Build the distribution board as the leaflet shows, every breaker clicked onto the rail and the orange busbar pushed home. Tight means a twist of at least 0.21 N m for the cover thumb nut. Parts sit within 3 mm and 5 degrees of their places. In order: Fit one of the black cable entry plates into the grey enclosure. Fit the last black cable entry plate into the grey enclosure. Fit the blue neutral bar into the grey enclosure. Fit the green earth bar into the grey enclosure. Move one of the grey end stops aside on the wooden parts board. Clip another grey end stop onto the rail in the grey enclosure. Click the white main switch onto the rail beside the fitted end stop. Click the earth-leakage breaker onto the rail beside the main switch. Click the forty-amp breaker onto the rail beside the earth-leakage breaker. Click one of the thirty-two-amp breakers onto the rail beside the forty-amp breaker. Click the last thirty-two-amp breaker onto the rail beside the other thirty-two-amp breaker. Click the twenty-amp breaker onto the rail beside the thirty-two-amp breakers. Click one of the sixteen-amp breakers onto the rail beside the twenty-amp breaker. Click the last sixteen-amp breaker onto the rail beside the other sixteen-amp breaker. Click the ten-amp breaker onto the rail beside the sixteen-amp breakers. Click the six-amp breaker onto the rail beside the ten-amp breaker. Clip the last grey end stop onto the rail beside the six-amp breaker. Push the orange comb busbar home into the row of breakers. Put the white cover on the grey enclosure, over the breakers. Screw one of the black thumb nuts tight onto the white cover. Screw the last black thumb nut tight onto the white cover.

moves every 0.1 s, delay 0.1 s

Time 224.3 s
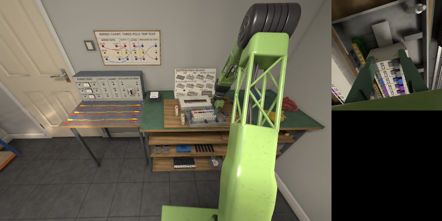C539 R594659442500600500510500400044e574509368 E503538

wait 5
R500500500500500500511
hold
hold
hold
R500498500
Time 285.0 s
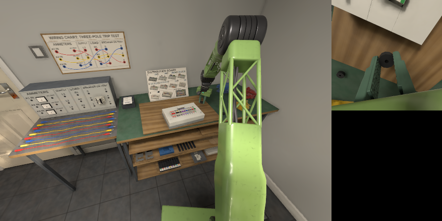C539 R571652465500600500415500553025e562516378 E503538

R456488467499491500500
R456490467499490500500
R457491467499490501500
R456491467500490501500
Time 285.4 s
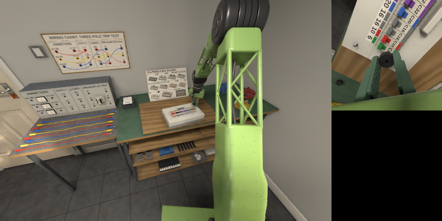C539 R552647450501600500408500540025e550505368 E503538

R456493468500490500500
R456494467499490500500
R456496467499490500500
R456497467499490501500
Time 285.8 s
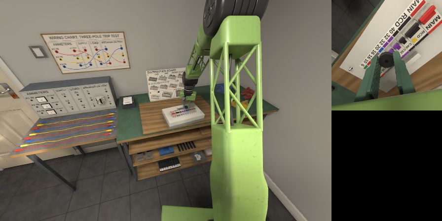C539 R531644434501600500403501524025e537496355 E503538

R456498466500490501500
R457502467500490500500
R458506468499490500500
R466512475499492501500
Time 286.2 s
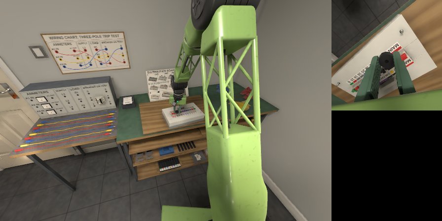C539 R514644422501600500401501511025e529493349 E503538

R476516482500495501500
R487516491500497500500
R495514496
R500509500
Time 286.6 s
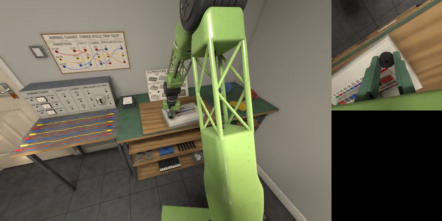C539 R505650415501600499400501503025e522493349 E503538

R500505500
R500502500
R500501500
hold
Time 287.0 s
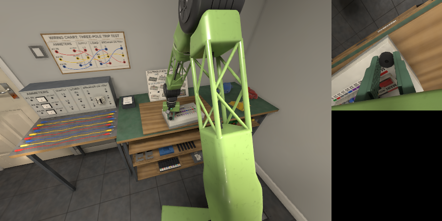C539 R505652415500600499400500503025e521495351 E503538

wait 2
R500501502
R500501504
R500502505
R500502506
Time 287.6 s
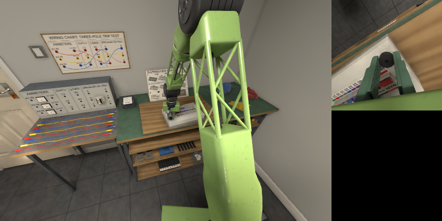C539 R505653416500600499400500503025e521496352 E503538

R500503505
R501503504501500500500
R501504502
R500505501
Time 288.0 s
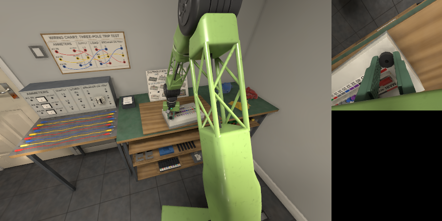C539 R505654418500600500400500503025e521496353 E503538

R500506500
R500500500
hold
hold
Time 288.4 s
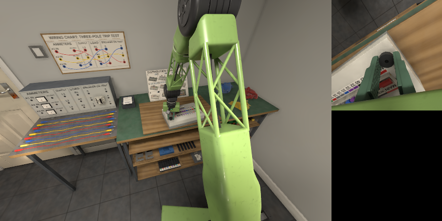C539 R505655418500600500400500503025e521497354 E503538

R500500501
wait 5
R500501501
hold
R499501501
R498501500
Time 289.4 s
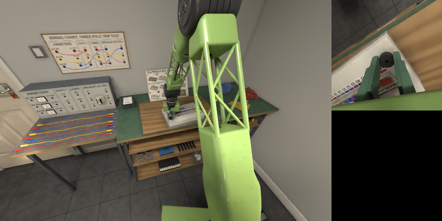C539 R505654418500600500400500503025e521497354 E503538

hold
R499501499
R500501499
R501501499
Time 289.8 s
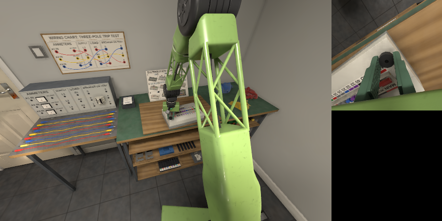C539 R505655418501600500400501503025e521497353 E503538

hold
R501500500
R501500501
R501500502
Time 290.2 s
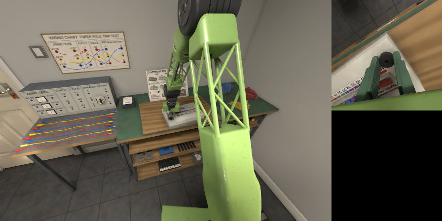C539 R505655418500600500400500503025e521497353 E503538

R500500502
hold
R499500502
R499501502
R499501501
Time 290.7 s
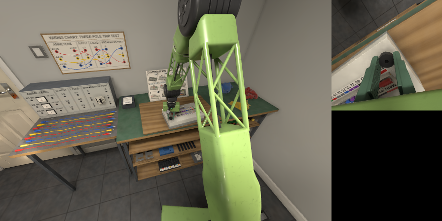C539 R505655418500600500400500503025e521497354 E503538

R500502500
R500504500
R500504500
R500504500
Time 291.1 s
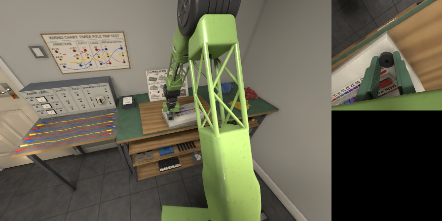C539 R505656418500600500400500503025e521497354 E503538

hold
R500500500
hold
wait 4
R500500500500517500500
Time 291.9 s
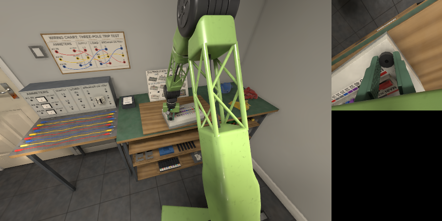C539 R505656418500600500400500503025e521497354 E503538

R500500500500534500500
R500500500500540500500
R500500500500540500500
R500500500500540500500
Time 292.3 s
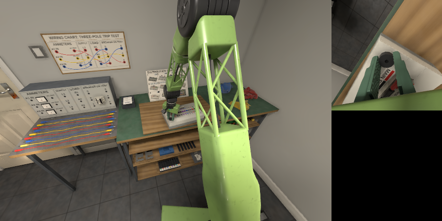C539 R505656418500600500413500549025e521497355 E503538

R500500500500540500500
R500500500500540500500
R500500500500540500500
R500500500500540500500
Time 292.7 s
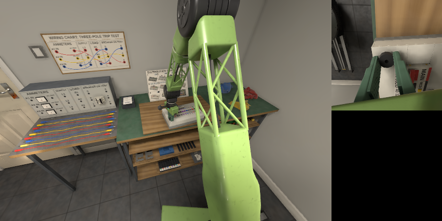C539 R505656418500600500456500590025e521498355 E503538

R500500500500540500500
R500500500500540500500
R500500500500540500500
R500500499500541500500
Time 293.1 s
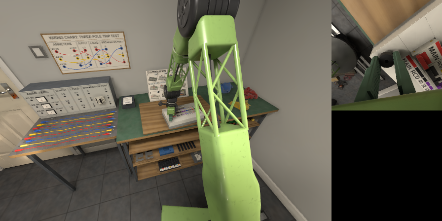C539 R505656418500600500515500599025e521498355 E503538

R500500499500541500500
R500500499500540500500
R500500499500540500500
R500500499500540500500
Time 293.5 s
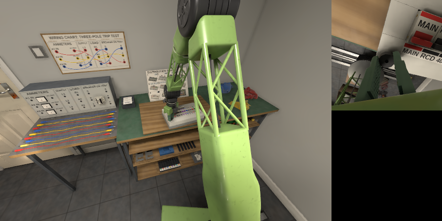C539 R505656417500600500574500567025e521497355 E503538

R500500499500540500500
R500500499500540500500
R500500499500540500500
R500500499500540500500
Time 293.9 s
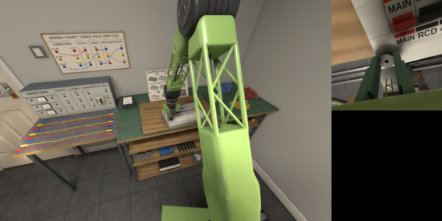C539 R505656417500600500599500513025e521497354 E503538

R500500499500540500500
R500500499500541500500
R500500500500541500500
R500500500500540501500
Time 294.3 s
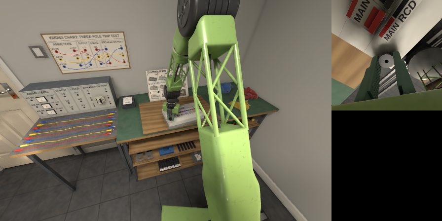C539 R505656417500600500592500460025e521497354 E503538

R500500500500540501500
R500500500500540500500
R500500500500540500500
R499500500500540500500
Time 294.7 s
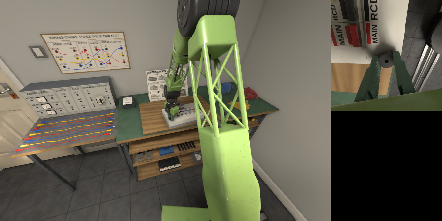C539 R505656418500600500553500415025e521497355 E503538

R500500500500540500500
R500500500500540500500
R500500500500540500500
R500500500500540500500
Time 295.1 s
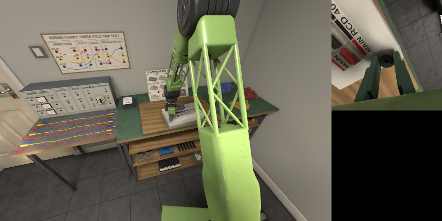C539 R505657418500600500495500400025e521497355 E503538

R500500500500540500500
R500500500500541500500
R500500500500541500500
R500500500500540500500
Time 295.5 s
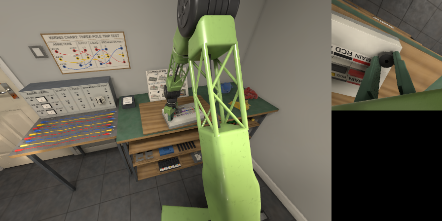C539 R505657418500600500438500421025e521497355 E503538

R500500500500535500500
R500500500500520500500
hold
hold
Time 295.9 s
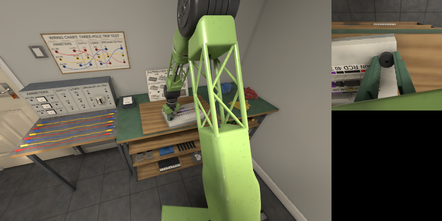C539 R505657418500600500412500452025e521498355 E503538

R500500500500493500510
R500500499500485500509
R500500499500474500500
R500500500500464500500
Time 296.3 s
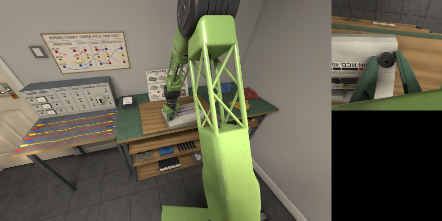C539 R505657418500600500421500439034e521497355 E503538

R500500500500459500500
R500500500500459500500
R500500500500459500500
R500500500500459500500
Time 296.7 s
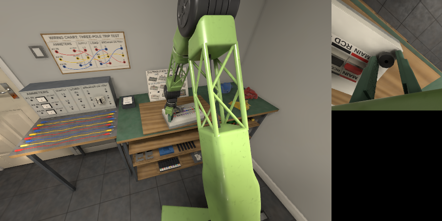C539 R505657418500600500470500405034e521497355 E503538

R500500500500459500500
R500500500500459500500
R500500500500459500500
R500500500500459500500
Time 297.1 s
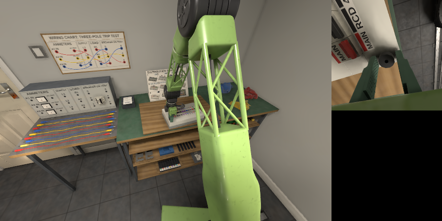C539 R505657418500600500531500405034e521497355 E503538

R500500500500459500500
R500500500500459500500
R500500500500459500500
R500500500500459500500
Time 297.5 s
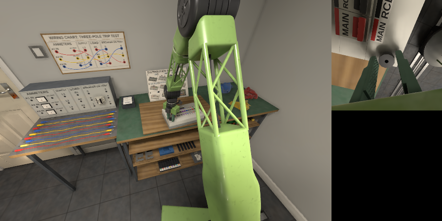C539 R505656418500600500581500441034e521497355 E503538

R500500500500459500500
R500500500500459500500
R500500500500458500500
R500500500500458500500
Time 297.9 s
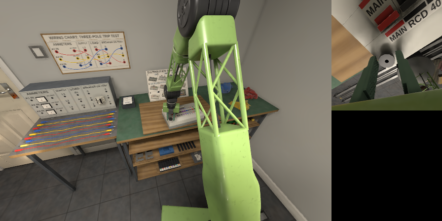C539 R505657418500600500600500499034e521497355 E503538

R500500500500459500500
R500500500500459500500
R500500500500459500500
R500500500500459500500
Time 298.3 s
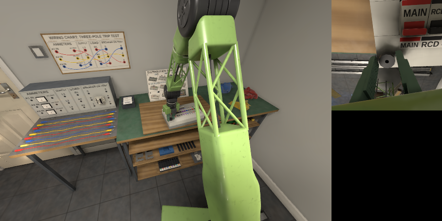C539 R505657418500600500582500558034e521498355 E503538

R500500500500459500500
R500500500500459500500
R500500500501459500500
R500500500501459500500
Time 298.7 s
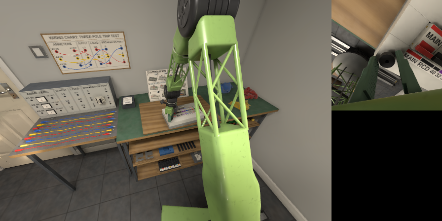C539 R505657418500600500533500595034e521498355 E503538

R500500500500459500500
R500500500500459500500
R500500500500459500500
R500500500500459500500
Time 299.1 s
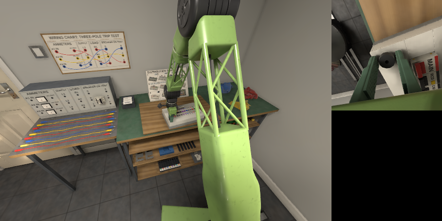C539 R505657417500600500471500596034e521497355 E503538

R500500500500459500500
R500500500500459500500
R500500500500459500500
R500501500500459500500
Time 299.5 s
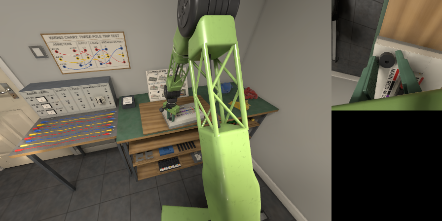C539 R505657418500600500416500555034e521498355 E503538

R500500500500459500500
R500500500500459500500
R500500500500469500500
hold
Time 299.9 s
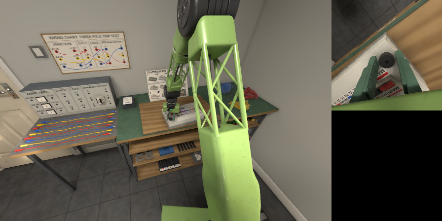C539 R505657418500600500400500502034e521498355 E503538

R500500500500497500500
hold
R500500500500500500486
R500499500500505500500
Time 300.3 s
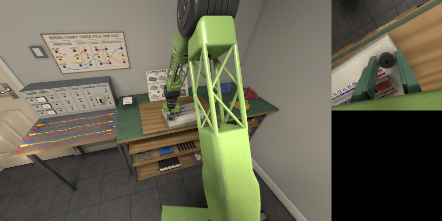C539 R505657418500600500400500499034e521498355 E503538

R500500500501511500500
R500500500501521500500
R500500500500533500500
R500500500500540500500
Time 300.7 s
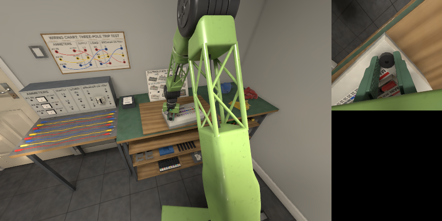C539 R505657418500600500405500530027e521498355 E503538

R500500500500541500490
R500500500500541500500
R500500500500541500500
R500499500500541500500
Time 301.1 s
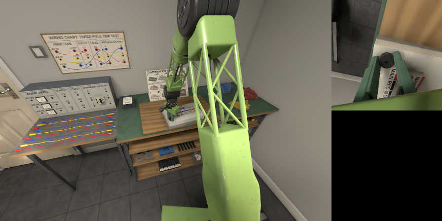C539 R505657418500600500440500580026e521498355 E503538

R500499500500542500500
R500499500500542500500
R500499500500541500500
R500499500500541500500
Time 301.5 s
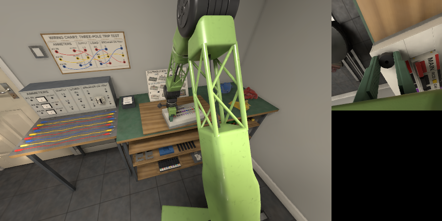C539 R505657418500600500490500600026e521498355 E503538

R500499500500541500500
R500499500500541500500
R500499500500542501500
R500499500500542501500
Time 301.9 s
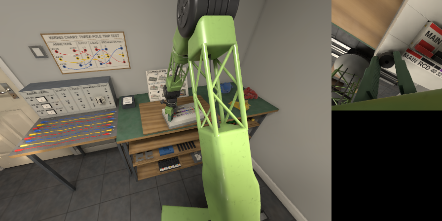C539 R505657418500600500550500586026e521498355 E503538

R500499500500541500500
R500499500500541500500
R500499500500541500500
R500499500500541500500
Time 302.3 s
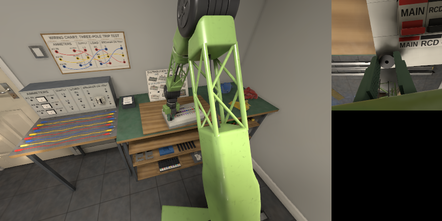C539 R505657418500600500594500534026e521498355 E503538

R500499500500542500500
R500499500500542500500
R500499500500541500500
R500499500500541500500
